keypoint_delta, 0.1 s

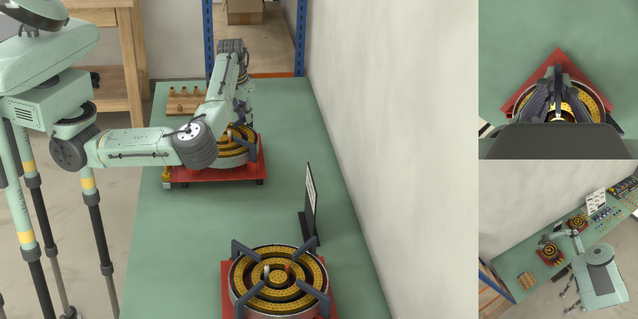R 9 881 1555, 17 97 18, 74 0 -67, 9. Base. Camera 1005, -1 56 83, 100 1 0

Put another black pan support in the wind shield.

R500501500491500508509500492 B500500500
